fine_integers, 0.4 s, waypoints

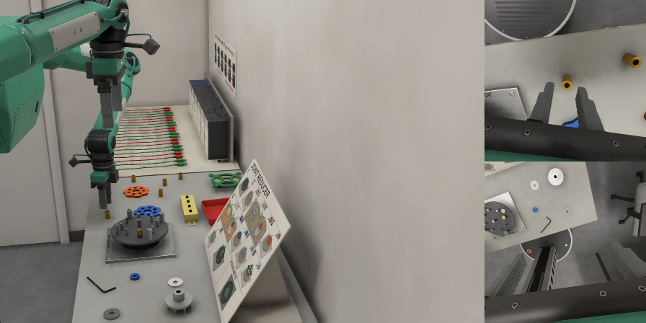R 410 -288 510, 0 0 -100, 0 -100 0, 110. L 276 221 58, -1 0 -100, 17 98 -1, 30. Base. Camera 609 -1414 843, 6 93 -37, 100 -6 1
41033,-28811,50956,-31405,8,40,11000,27552,22114,5835,-2727,-31242,72,3026,0,0,0

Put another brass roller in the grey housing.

41034,-28819,50952,-31408,13,28,11000,27737,22284,1101,-2726,-31246,73,3026,2,0,-6
